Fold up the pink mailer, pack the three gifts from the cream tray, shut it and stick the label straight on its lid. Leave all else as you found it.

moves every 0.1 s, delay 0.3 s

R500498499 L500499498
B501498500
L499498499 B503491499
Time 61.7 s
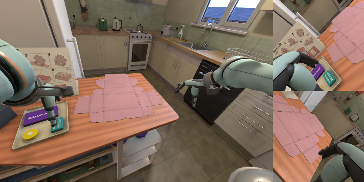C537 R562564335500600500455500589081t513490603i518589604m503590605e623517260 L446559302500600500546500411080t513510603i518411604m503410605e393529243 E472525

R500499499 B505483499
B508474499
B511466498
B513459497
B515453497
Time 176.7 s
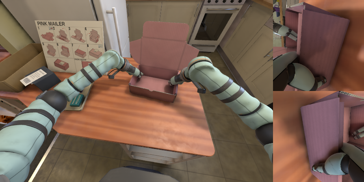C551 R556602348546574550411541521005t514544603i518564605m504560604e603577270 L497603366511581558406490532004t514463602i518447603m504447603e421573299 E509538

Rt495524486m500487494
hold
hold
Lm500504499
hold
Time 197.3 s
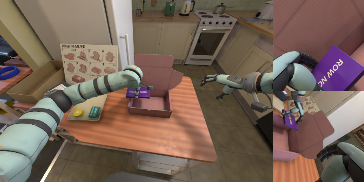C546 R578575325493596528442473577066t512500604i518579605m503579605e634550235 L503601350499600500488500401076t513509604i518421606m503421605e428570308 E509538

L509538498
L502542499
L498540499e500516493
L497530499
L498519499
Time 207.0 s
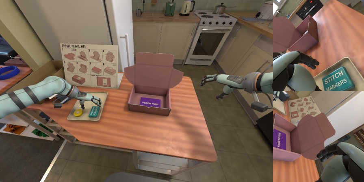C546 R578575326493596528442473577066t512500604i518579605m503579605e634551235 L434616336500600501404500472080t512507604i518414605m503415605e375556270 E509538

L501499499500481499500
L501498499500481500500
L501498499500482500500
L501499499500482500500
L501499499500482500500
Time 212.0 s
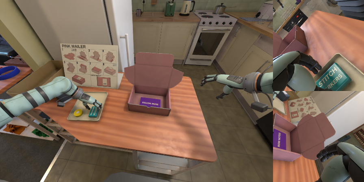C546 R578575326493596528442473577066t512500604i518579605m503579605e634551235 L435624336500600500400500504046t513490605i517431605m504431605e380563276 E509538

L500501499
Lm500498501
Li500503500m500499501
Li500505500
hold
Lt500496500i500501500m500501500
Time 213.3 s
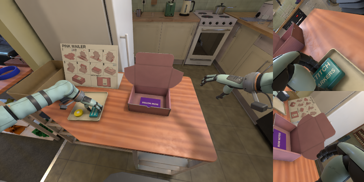C546 R578575326493596528442473577066t512500604i518579605m503579605e634551235 L435628336501600501400501504043t513489604i518434605m503433605e381567276 E509538

L507467501e499482506
L511462500e500480507
L508475500
L503491499
hold
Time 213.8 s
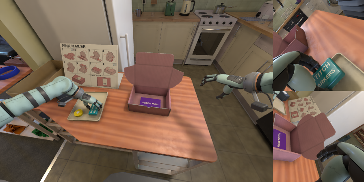C546 R578575325493596528442473577066t512500604i518579605m503579605e634550235 L437618336500600501400500504042t513489604i518434605m503433605e380560277 E509538

hold
hold
hold
L521491502500492500500
L542483505500485500500
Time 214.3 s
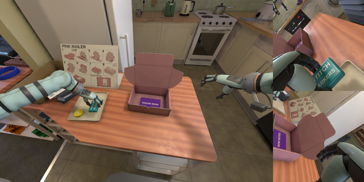C546 R578576326493596528442473577066t512500604i518579605m503579605e634551235 L439614336500600500400500504042t513489604i518434605m503433605e380559278 E509538

L550481506500482500500
L551482506500481499500
L550483506501481499500
L550485506501481500500
L550487505500482500500
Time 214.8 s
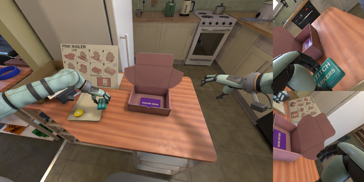C546 R578576326493596528442473577066t512500604i518579605m503579605e634551235 L453609339499600500401499486042t513489604i518434605m503433605e383558283 E509538

L550489505500482499500
L550492506501481499500
L549494506501481500500
L549496506501481500500
L550497505501481500500
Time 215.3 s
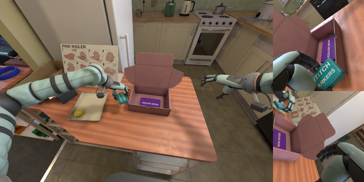C546 R578576326493596528442473577066t512500604i518579605m503579605e634551235 L480602342499600499412499452042t513489604i518434605m503433605e396558296 E509538

L550498505501481499500
L549499506501482499500
L546501506501483500500
L541505505501484500500
L531517503501488500500
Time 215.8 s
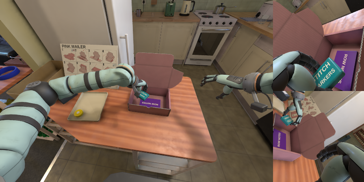C546 R578576325493596528442473577066t512500604i518579605m503579605e634551235 L508601346499600499435499424042t513489604i518434605m503433605e420560309 E509538

L519530501501492500500
L508540500
L501543500501499499500
L499535499
L499523498
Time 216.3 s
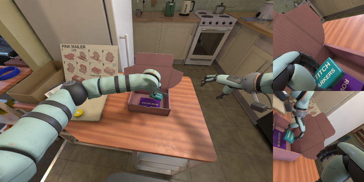C546 R578576325493596528442473577066t512500604i518579605m503579605e633551235 L527610349499600500456499410042t513489604i518434605m503433605e443564312 E509538

L499511499
hold
hold
hold
hold
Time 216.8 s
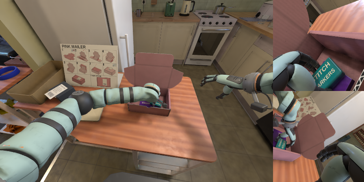C546 R578576326493596528442473577066t512500604i518579605m503579605e634551235 L528625349500600501456500410042t513489604i518434605m503434605e446573309 E509538

hold
L498500499
L499487499t501484498i499510499
L499471499
L498461499e498479508
L498459498e499477508
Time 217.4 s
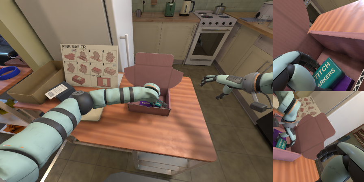C546 R578576326493596528442473577066t512500604i518579605m503579605e634551235 L528624349500600500456500410042t513489604i518434605m503434605e445572309 E509538

L499460498t501485498
L500463499i500510499
L499477500
hold
hold
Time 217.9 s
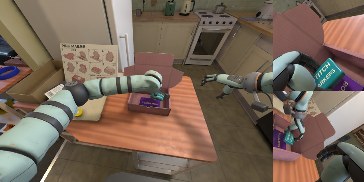C546 R578575325493596528442473577066t512500604i518579605m503579605e634550235 L528606349500600501457500410043t513489604i517434605m503434605e444562312 E509538

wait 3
Lt501486498i500509499
hold
hold
L497519499500497500500t501483498i499511498
L495539500500495500500
L495544500500495500500m501506499
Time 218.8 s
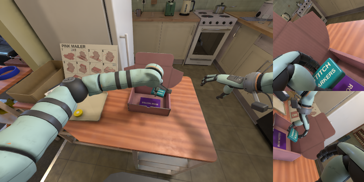C546 R578575325493596528442473577066t512500604i518579605m503579605e634550235 L528601349500600500456500410043t513489604i518434605m503434605e444559312 E509538

L496541499500495500500t501482497
L497531499
L498520499m500506499
L498509499501499500500
hold
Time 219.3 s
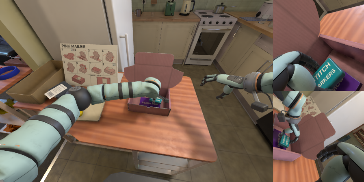C546 R578575325493596528442473577066t512500604i518579605m503579605e634550235 L526619349499600500464499407043t513489605i517434605m504434605e445570310 E509538

L499501499500500500500
hold
Lt501487498i500508499m500505499
Lt500495500i500503500m500502500
Lt500501500i500499500m500499500
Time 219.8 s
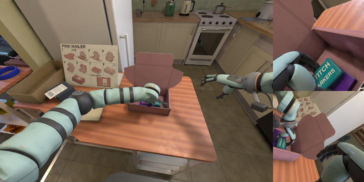C546 R578575326493596528442473577066t512500604i518579605m503579605e634551235 L526625349499600500465500406043t512490604i517434605m503434605e445573309 E509538

Lt500501500i500498500m500498500
Lt500501500i500498500m500498500
Lt500502500i500497500m500497500
Lt500506500i500494500m500494500
Lt501512500i500487500m500487500
Lt501513500i501486500m500487500
Lt501511499m500489500
Li501499500m500499500
Li500503500m500503500
